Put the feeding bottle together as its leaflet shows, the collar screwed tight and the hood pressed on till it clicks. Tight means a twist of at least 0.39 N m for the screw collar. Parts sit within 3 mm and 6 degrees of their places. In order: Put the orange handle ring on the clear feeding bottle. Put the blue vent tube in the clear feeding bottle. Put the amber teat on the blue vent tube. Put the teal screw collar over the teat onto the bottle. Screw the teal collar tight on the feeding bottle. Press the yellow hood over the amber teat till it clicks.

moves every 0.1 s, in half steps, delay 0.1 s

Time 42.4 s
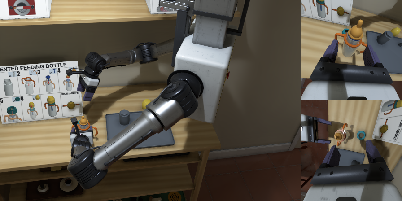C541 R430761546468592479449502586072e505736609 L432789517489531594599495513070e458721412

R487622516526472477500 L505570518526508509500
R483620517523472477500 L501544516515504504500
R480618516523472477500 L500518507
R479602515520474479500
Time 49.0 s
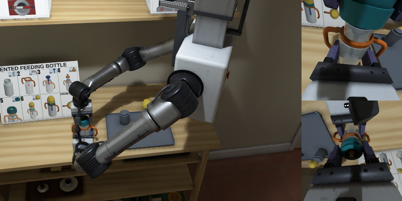C541 R431782527500600499402500482057e489728584 L431802529493514599600500507059e459737433

R500500500
hold
hold
hold
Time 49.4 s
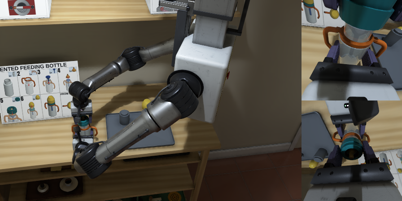C541 R431782527500600499402500482057e489728584 L431802529493514599600500507059e459737433

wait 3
R501498502
R501496502
R500496500502500499500
hold
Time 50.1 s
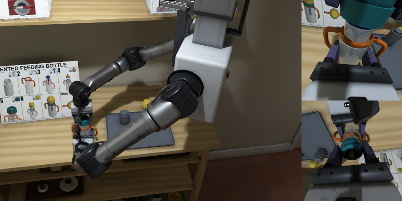C541 R431781527500600499402500482057e489728585 L431802529493514599600500507059e459737433

R500504500
R500510500
R500510500
hold
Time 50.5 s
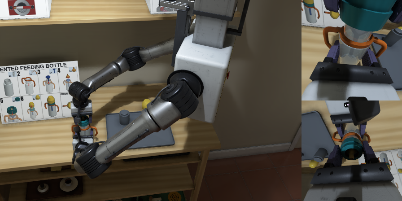C541 R431782527501600500402500482057e489728584 L431802529493514599600500507059e459737433

R501504502
R501508502
R500510500
R500510500
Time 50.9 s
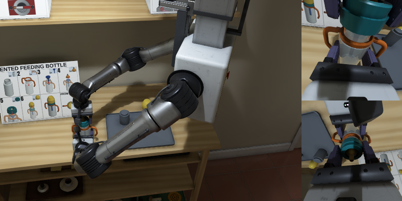C541 R431784527500600500402500482057e489728584 L431802529493514599600500507059e459737433

R500510500
R500512500
R500510500
R500500500
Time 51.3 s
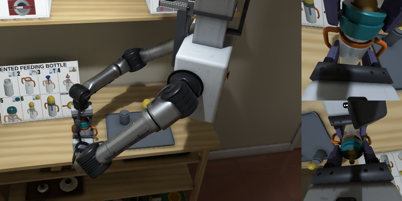C541 R431785527500600500402500482057e489729583 L431802529493514599600500507059e459737433

hold
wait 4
R500502500500546500500
R500502500500592500500
R500502500500610500500
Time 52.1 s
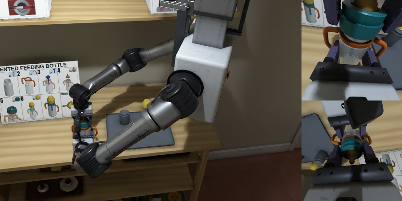C541 R431785527500600500400500495057e490729583 L431802529493514599600500507059e459737433

R500502500500610500500e515526487
R502502499500610500500
R502502499500610500500
R502504499499610498500
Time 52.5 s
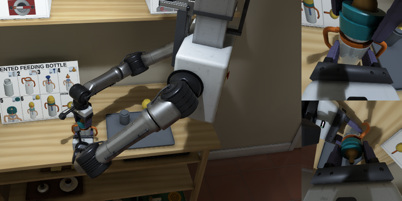C541 R431785527500600500428500570057e493734581 L431802529493513599600500507059e459737433

R500504500499610498500e517528479
R502502499500610500500
R502502499500612500500e509514489
R502504499499610498500e504506495
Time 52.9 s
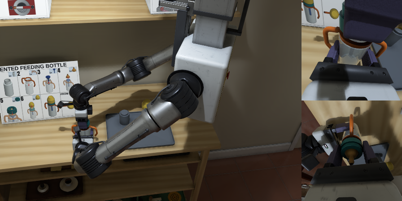C541 R431785527500600500502500600057e496740577 L431802529493513599600500507059e459737433

R502504499499610498500e501502497
R502502499500610500500e498498501
R502502499500610500500e502500499
R502504499499610498500e502502499
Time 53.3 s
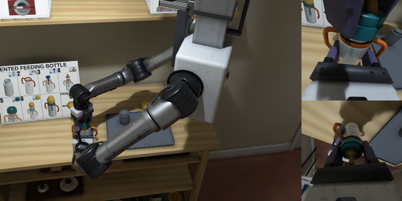C541 R431786527500600500575500567057e496740577 L431802529493513599600500507059e459737433

R502504499500610500500e500500500
R502502499500610500500
R502502499500602500500e509512489
R499502498500566500500
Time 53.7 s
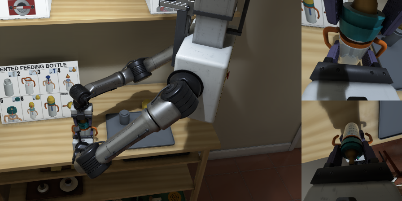C541 R431786527500600500600500491057e497741576 L431802529493513599600500507059e459737433

hold
R500502500
hold
R502502499500500500514
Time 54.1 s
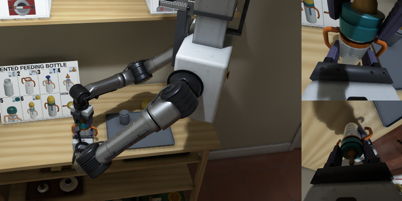C541 R431786527500600500593500463057e497742575 L431802529493513599600500507059e459737433

R500502500500500500511
hold
hold
hold
hold
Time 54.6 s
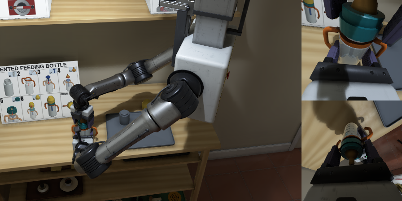C541 R431786527500600500593500462068e497742575 L431802529493514599600500507059e459737433

R499500498500492500500
R499500498500454500500
R500500500500412500500
R499498503500392500500
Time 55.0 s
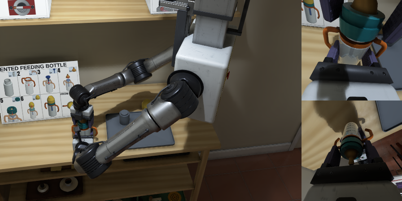C541 R431786527500600500599500485068e497741575 L431802529493514599600500507059e459737433

R500498500498388501500
R500500500500390500500
R500500500500390500500
R500500500500388500500
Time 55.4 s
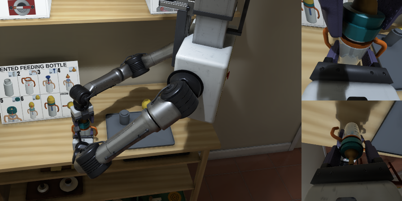C541 R431786527500600500578500562068e493736580 L431802529493514599600500507059e459737433

R500500500500388500500
R500500500500388500500
R500498500499390498500
R500500500500390500500e490482507
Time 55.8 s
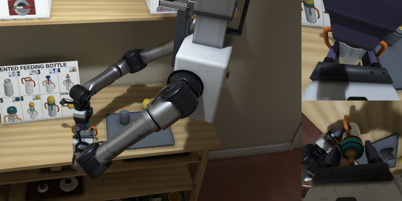C541 R431786527500600500506500600068e490730583 L431802529493514599600500507059e459737433

R500500500500390500500
R501500502500388500500
R498500501500388500500
R500500500500388500500
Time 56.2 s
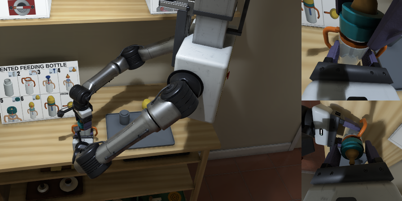C541 R431786527500600500431500572068e488726584 L431802529493514599600500507059e459737433

R502500499500388500500
R500498500500390500500
R498500501500390500500
R500500500500388500500e493486500
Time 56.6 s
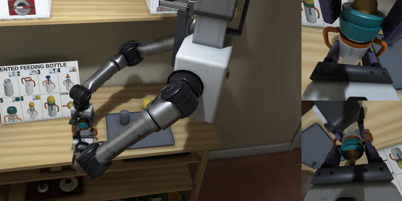C541 R431786527500600500400500498068e486721585 L431802529493514599600500507059e459737433

R500500500500388500500
R500498500500390500500
R500498500500390500500
R500500500502388499500
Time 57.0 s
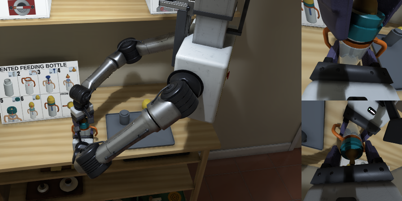C541 R431786527499600500434499425068e484718586 L431802529493514599600500507059e459737433

R500500500502388499500
R500500500500390500500
R500500500500398500500
R498500501500434500500
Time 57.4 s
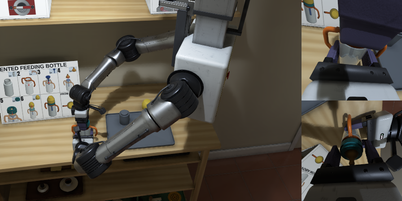C541 R431786527500600500510500400068e483714585 L431802529493514599600500507059e459737433

hold
hold
R502500499500500500500
R502500499500500500460
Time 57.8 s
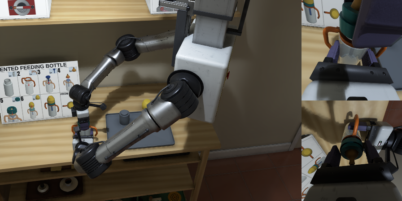C541 R431786527500600500529500404068e482713585 L431802529493514599600500507059e459737433

R500500500500500500460
R498500501500500500460
R500500500
hold
R500500500500500500460
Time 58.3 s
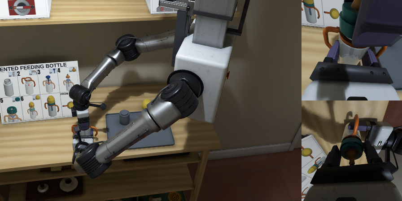C541 R431786527500600500529500404061e482713585 L431802529493514599600500507059e459737433

R500500500500500500490
R500500500500500500490
R500500500500508500490
R500500500499548498500e506514501
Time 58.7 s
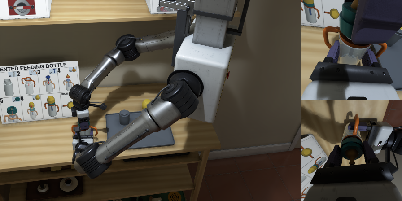C541 R431786527500600500529500404057e482713585 L431802529493514599600500507059e459737433

R500500500499590498500
R502502499500610500500
R502500499500614500500
R500500500500616500500
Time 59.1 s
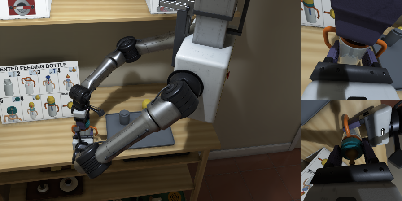C541 R431786527500600500475500403057e483716585 L431802529493514599600500507059e459737433

R500502500499616498500
R500500500500614500500
R500500500500614500500
R500502500500616500500
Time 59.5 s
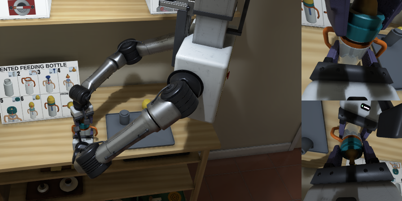C541 R431786527500600500410500455057e484719585 L431802529493514599600500507059e459737433

R500502500500616500500
R500500500500614500500e513526498
R500500500500614500500
R502502499500616500500
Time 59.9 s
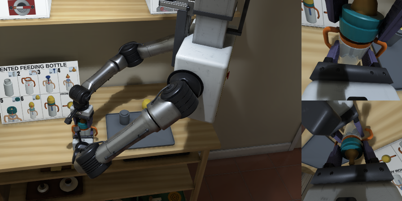C541 R431786527500600500408500538057e486723585 L431802529493513599600500507059e459737433

R500500500500614500500
R500500500500614500500
R500502500500616500500
R500502500500616500500
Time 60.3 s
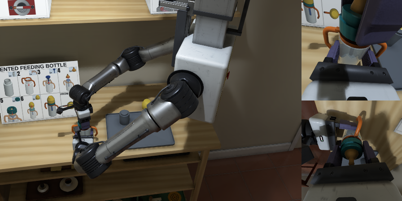C541 R431786527500600500468500595057e489728584 L431802529493514599600500507059e459737433

R500500500500614500500
R500500500500614500500
R502500499500614500500e516528484
R501502497500616500500
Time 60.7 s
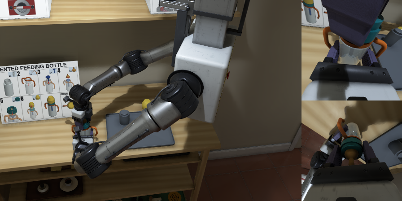C541 R431787527500600500550500586057e491732582 L431802529493514599600500507059e459737433

R501502497500616500500
R500500500500614500500
R500500500500614500500
R500502500500614500500
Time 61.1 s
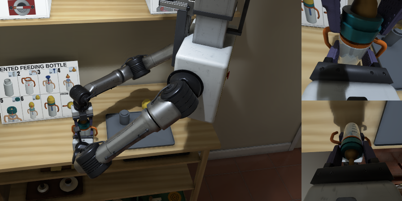C541 R431787527500600500598500519057e495738578 L431802529493513599600500507059e459737433

R500500500500606500500
R500500500500568500500
R500500500500526500500
R500500500
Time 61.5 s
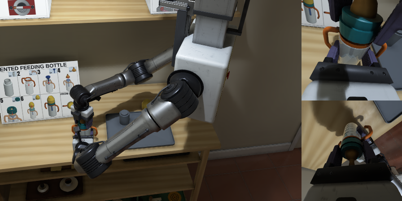C541 R431787527500600500587500450057e498742575 L431802529493513599600500507059e459737433

hold
R500500500500500500514
R500500500500500500511
hold
hold
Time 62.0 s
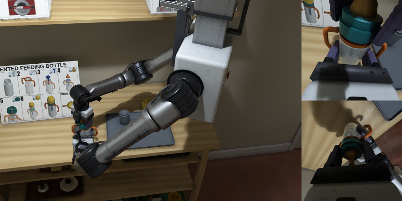C541 R431787527500600500585500448058e498742575 L431802529493514599600500507059e459737433

hold
hold
R500500500500492500500
R500500500500452500500
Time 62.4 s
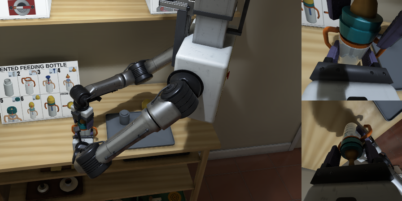C541 R431787527500600500586500449068e498742575 L431802529493514599600500507059e459737433

R500500500500408500500
R498500501500388500500e485480517
R500500500500386500500
R502500499500386500500
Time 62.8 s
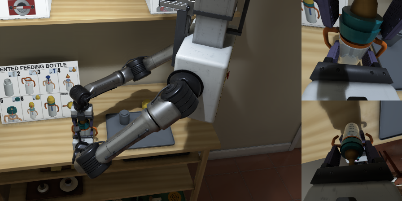C541 R431787527500600500599500512068e495739578 L431802529493514599600500507059e459737433

R500498500500384500500
R498500501500384500500
R500500500500386500500
R500500500500386500500
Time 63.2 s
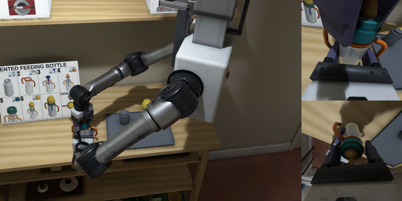C541 R431787527500600500555500583068e492733581 L431802529493514599600500507059e459737433

R500498500500384500500
R500500500500384500500
R500500500500384500500e492484506
R500500500500386500500
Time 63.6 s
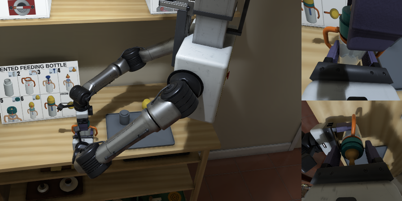C541 R431787527500600500473500596068e489728583 L431802529493514599600500507059e459737433

R500500500500386500500
R498500501500384500500
R500500500500384500500
R500500500500384500500
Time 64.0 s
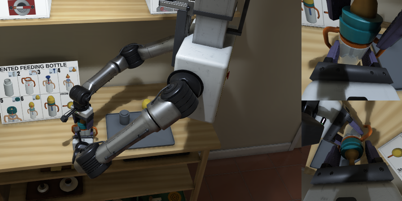C541 R431787527500600500410500543068e487724584 L431802529493514599600500507059e459737433

R500498500500392500500
R500498500500434500500
R500500500500476500500
hold
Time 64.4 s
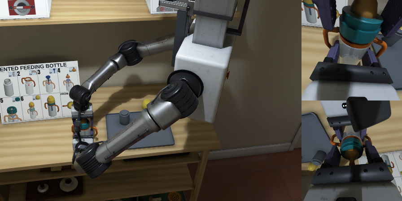C541 R431787527499600500402499482068e485720585 L431802529493514599600500507059e459737433

hold
R500500500499500498460
R500500500500500500460
R500500500500500500460
